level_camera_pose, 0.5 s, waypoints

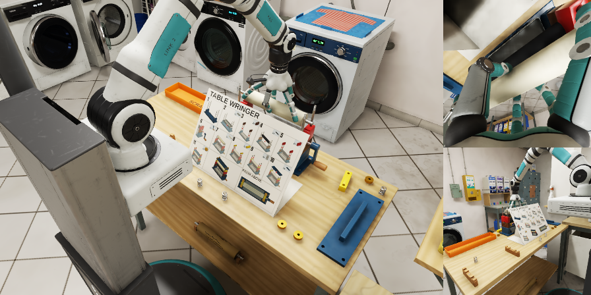R 188 665 973, 0 100 0, 66 0 75, 57, tips 0 -28 145, 111 -36 130, 24 33 150, -25 33 150, -112 -36 129. Base. Camera 879, 0 67 75, 100 1 0
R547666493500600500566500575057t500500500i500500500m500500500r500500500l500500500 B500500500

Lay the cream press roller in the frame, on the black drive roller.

R548666493503600497565500576042t500509496i501500499m495492498r505492498l500500499
